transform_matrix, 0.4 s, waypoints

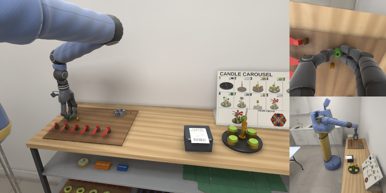R 671 222 30, 0 -1 -100, 95 32 0, 16, tips 0 -22 177, 15 17 178, -15 16 178. Base. Camera -92 -703 638, 80 43 -41, 45 -89 -5
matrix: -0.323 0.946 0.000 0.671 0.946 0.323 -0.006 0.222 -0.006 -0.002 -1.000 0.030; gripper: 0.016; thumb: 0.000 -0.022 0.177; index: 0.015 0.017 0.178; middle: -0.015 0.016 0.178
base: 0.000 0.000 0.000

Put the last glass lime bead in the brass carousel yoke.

matrix: -0.320 0.947 0.003 0.676 0.947 0.320 0.002 0.213 0.001 0.004 -1.000 0.070; gripper: 0.001; thumb: 0.000 -0.009 0.172; index: 0.015 0.009 0.175; middle: -0.015 0.007 0.174
